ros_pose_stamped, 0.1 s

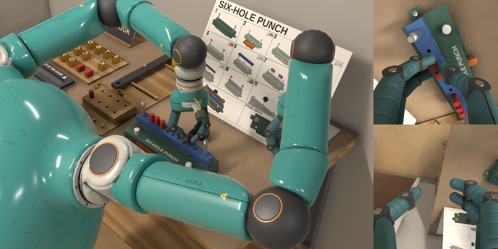R 381 -413 213, 0 0 -100, -25 97 0, 40, tips 0 -29 146, 12 28 146, -12 28 146. L 372 -132 92, 0 0 -100, -88 48 0, 2, tips 0 10 145, 12 -8 147, -12 -10 147. Base. Camera -308 -796 909, 55 54 -64, 71 -71 1
right_pose: {position: {x: 0.3814, y: -0.4129, z: 0.2127}, orientation: {x: -0.127, y: 0.992, z: 0.000, w: 0.000}}
right_gripper: {position: 0.0401}
right_thumb: {thumb_x: 0.0000, thumb_y: -0.0290, thumb_z: 0.1456}
right_index: {index_x: 0.0115, index_y: 0.0282, index_z: 0.1465}
right_middle: {middle_x: -0.0115, middle_y: 0.0282, middle_z: 0.1465}
left_pose: {position: {x: 0.3721, y: -0.1323, z: 0.0922}, orientation: {x: -0.511, y: 0.860, z: 0.001, w: 0.002}}
left_gripper: {position: 0.0018}
left_thumb: {thumb_x: 0.0000, thumb_y: 0.0096, thumb_z: 0.1454}
left_index: {index_x: 0.0115, index_y: -0.0084, index_z: 0.1466}
left_middle: {middle_x: -0.0115, middle_y: -0.0101, middle_z: 0.1466}
base: {forward: 0.0000, left: 0.0000, turn_left: 0.000}

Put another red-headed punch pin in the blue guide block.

right_pose: {position: {x: 0.3814, y: -0.4132, z: 0.2129}, orientation: {x: -0.127, y: 0.992, z: 0.000, w: 0.001}}
right_gripper: {position: 0.0403}
right_thumb: {thumb_x: 0.0000, thumb_y: -0.0293, thumb_z: 0.1457}
right_index: {index_x: 0.0115, index_y: 0.0284, index_z: 0.1468}
right_middle: {middle_x: -0.0115, middle_y: 0.0284, middle_z: 0.1467}
left_pose: {position: {x: 0.3721, y: -0.1323, z: 0.0872}, orientation: {x: -0.511, y: 0.860, z: 0.001, w: 0.002}}
left_gripper: {position: 0.0006}
left_thumb: {thumb_x: 0.0000, thumb_y: 0.0046, thumb_z: 0.1434}
left_index: {index_x: 0.0115, index_y: -0.0035, index_z: 0.1444}
left_middle: {middle_x: -0.0115, middle_y: -0.0061, middle_z: 0.1456}
